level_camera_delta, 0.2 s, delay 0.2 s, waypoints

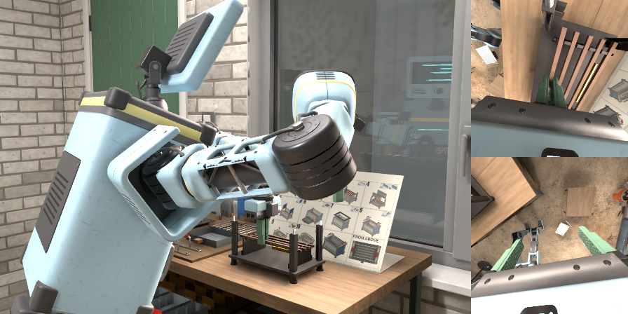R 171 177 957, 1 100 0, 46 0 -89, 110. L 79 392 1343, 1 100 0, 68 -1 74, 6. Base. Camera 482, 0 11 99, 100 0 0

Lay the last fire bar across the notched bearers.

R500500500500500501500 L500509500501500500494 B499500500
